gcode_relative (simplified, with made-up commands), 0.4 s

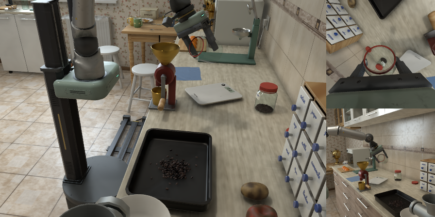R 588 -292 285, 52 -9 -85, -71 51 -48, 79. Base. Camera 580 -1217 574, -12 86 -49, 99 14 1

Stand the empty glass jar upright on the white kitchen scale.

G91 G1 X9.9 Y47.6 Z0.0 A-12.4 B5.5 C9.6 S68.5
